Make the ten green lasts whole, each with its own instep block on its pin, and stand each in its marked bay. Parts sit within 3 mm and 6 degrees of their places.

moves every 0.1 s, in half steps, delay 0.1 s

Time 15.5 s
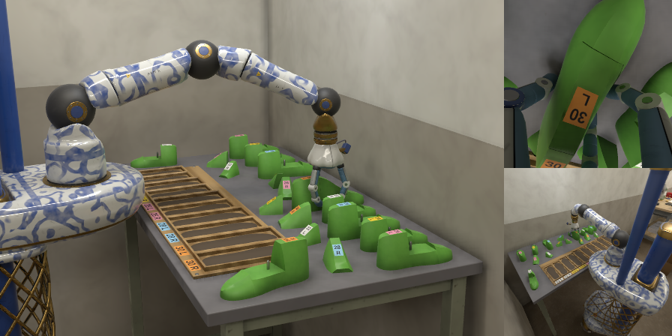C516 R545644686501600500531500405055t500451648i521519647m477517647e468555687

hold
R498472496
R493438491
R479406474
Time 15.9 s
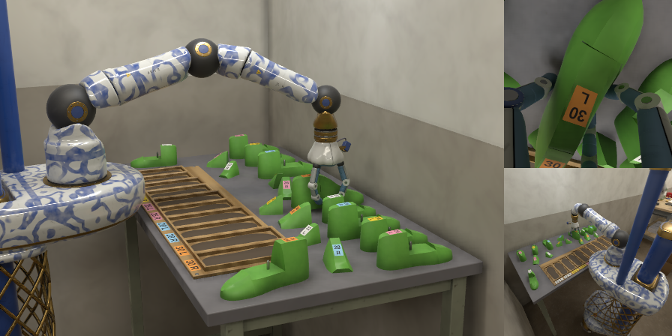C516 R545641685501600500531500405055t500450648i521518647m477517647e468554687

R461392454
R441416431
R427452416e455418489
R419478407
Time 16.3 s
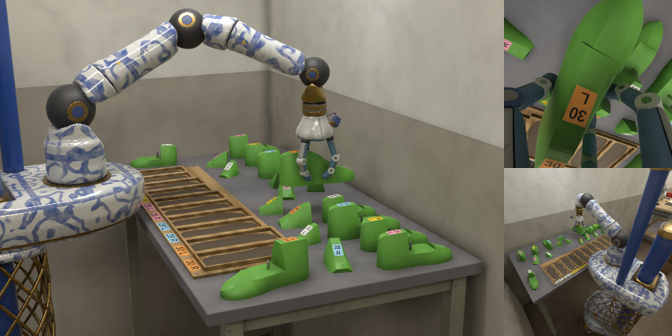C516 R535624673501600501531500405055t500450648i521518647m477517647e461536686

R420490403498498502500
R418494403
R418494403
R418494403
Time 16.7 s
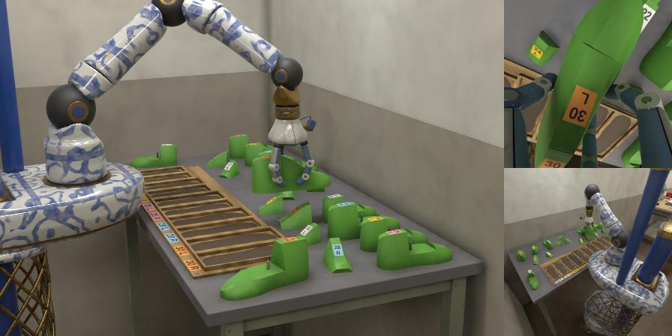C516 R515622651501600500532500405055t500450648i521518647m477517647e450520678

R418496403
R418500403
R418504405
R423514411500498502500
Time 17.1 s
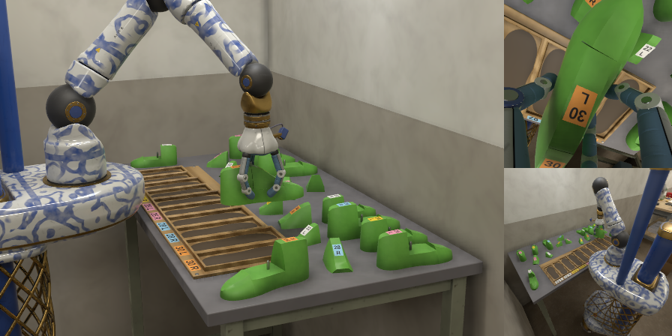C516 R497623630501600500532500405055t500450648i521518647m477517647e445512668

R432524420
R450526440e511504473
R470522465e514508485
R486510484e509504493
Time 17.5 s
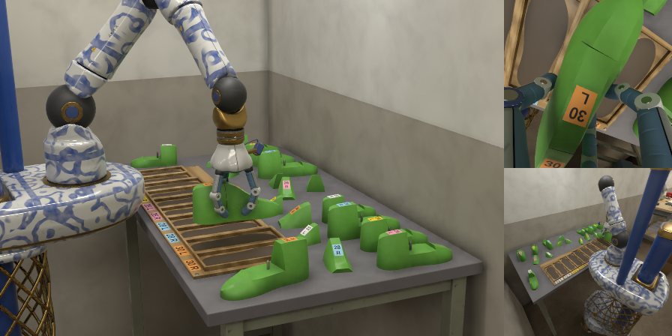C516 R487628618501600501533500406055t500450648i521518647m477517647e446511662

Re502502496
hold
hold
hold
hold
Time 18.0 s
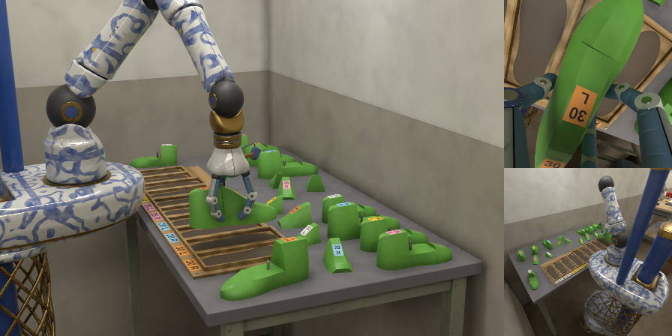C516 R486629617500600500533500406055t500450648i521518647m477517647e447512661

R501528506498502502500
R503556510498502504500
R503554508
R500536502
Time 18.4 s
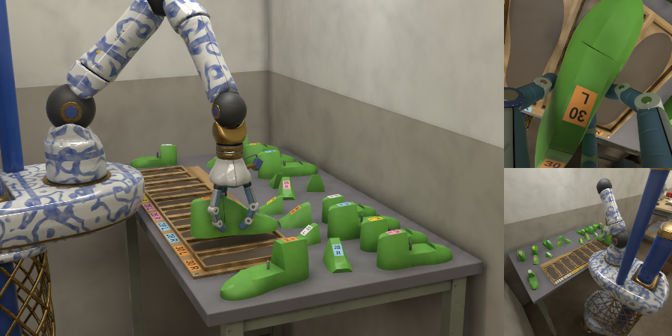C516 R487638618498600499532499405055t500450648i521518647m477517647e452517661

R496524500
R498518502
R500512500
R500506500
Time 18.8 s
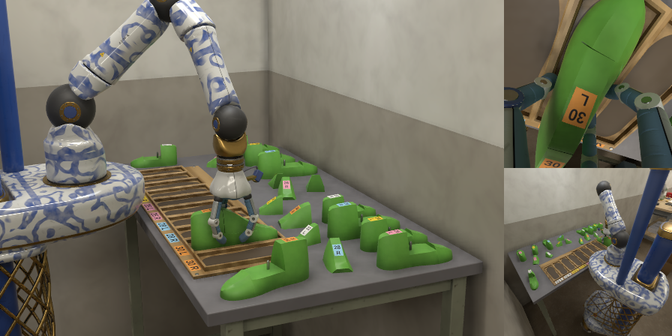C516 R486643618499600499532499405055t500450648i521518647m477516647e455519660

hold
hold
R498502498500500502500
R498500496500498502500
hold
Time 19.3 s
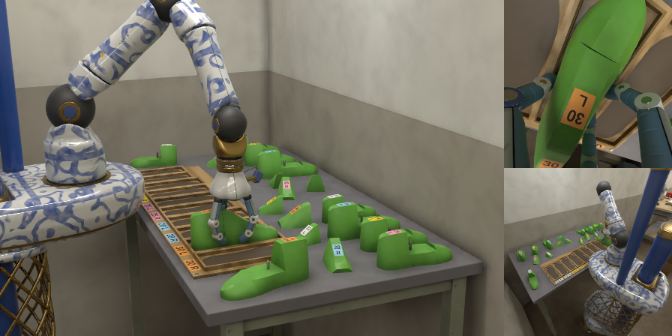C516 R486643618498600499532499405055t500450648i521518647m477516647e455519660

hold
hold
Rt500485499i509505500m491505500
Rt500477497i508505499m492504499
Rt500477497m492504499
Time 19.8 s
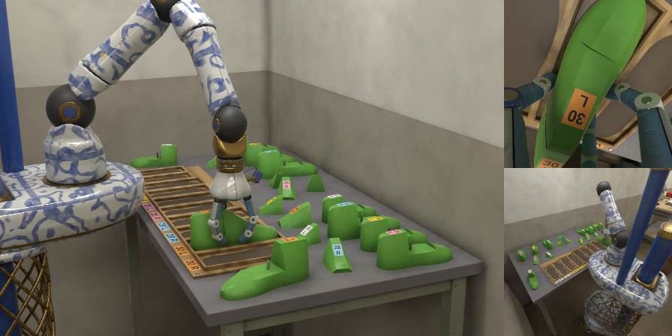C516 R486643618498600499533499406062t500444648i523519647m474517647e455519659

R500502500t500493499i510505500m491505500
Rt500509501i506501501m495502501
Rt500514501i504498500m498500500
Rt500511500i504496500m500498500
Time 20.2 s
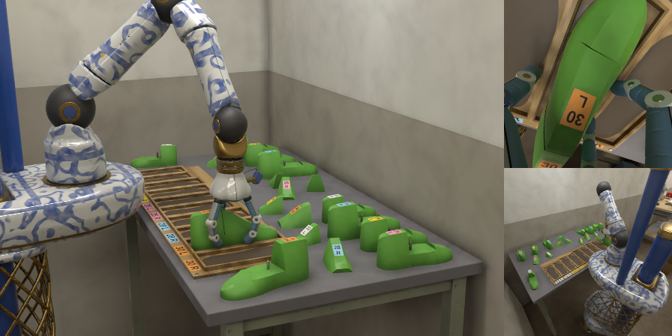C516 R486643618498600499533500406083t500432646i532523646m466522647e455519659

Rt500506500i504494500
Ri501498500
Ri500499501
Ri498501501
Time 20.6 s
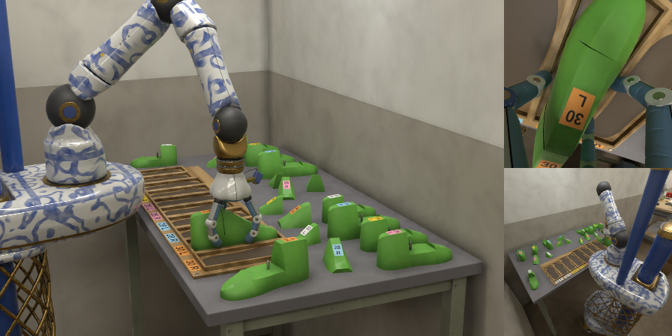C516 R486643618498600499533500406075t500443647i535519646m466520646e455519659

Ri497502501
Ri502503501m495503500
Ri506505500
Ri510505499m496502500
Ri511504499
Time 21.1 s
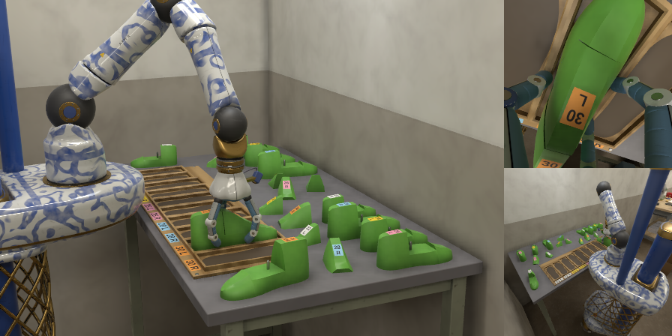C516 R486643618498600499533499406079t500443647i536522647m462522646e455519659

Ri510502499
Ri505499499
Ri498496500
Ri494497501
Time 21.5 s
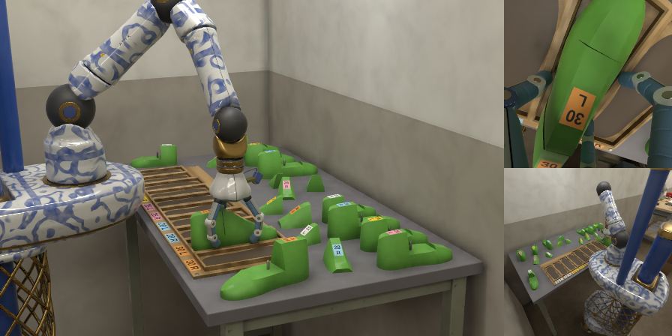C516 R486643618498600499533500406086t500443647i546523646m461522646e455519659

Ri494499501
Ri491500501
Ri488500500
Ri488500500
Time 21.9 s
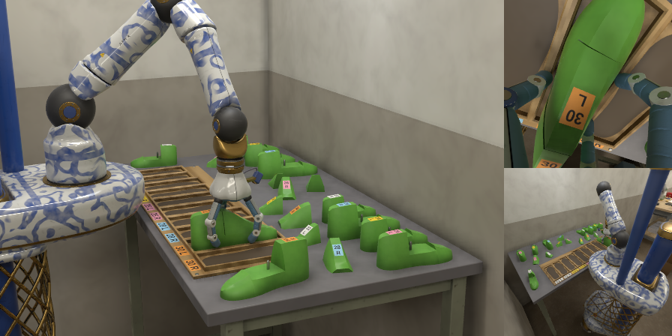C516 R486643618498600499533499406081t500443647i538522647m461522646e455519659

hold
R500496500i499500500
R500470500i509500499
R502440500i510500500
